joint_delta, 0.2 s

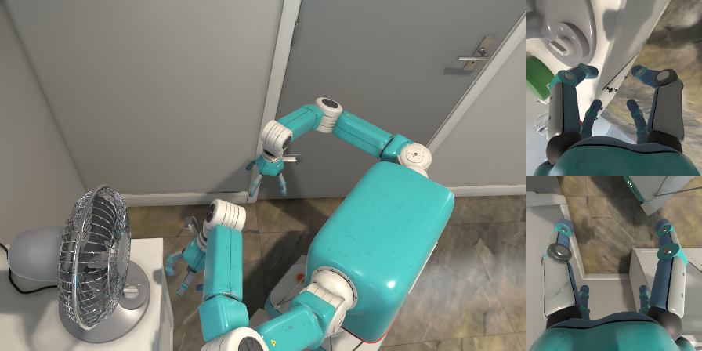R joints 96 22 -53 96 87 -110 2, 419 7 -10, 0 0 -100, 0 100 0, 126, tips 0 -73 123, 72 0 123, 0 72 123, -72 0 123. L joints -4 125 37 128 -76 101 -18, 353 426 76, 9 50 -86, 40 -81 -43, 63, tips 0 40 123, 37 0 123, 0 -37 123, -37 0 123. Torso joints 190. Camera 93 647 982, 28 -53 -80, -78 -61 13

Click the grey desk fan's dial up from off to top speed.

R499501500500500500500500 L464567486473474475544501t500499500i501500500m500499500r499500500
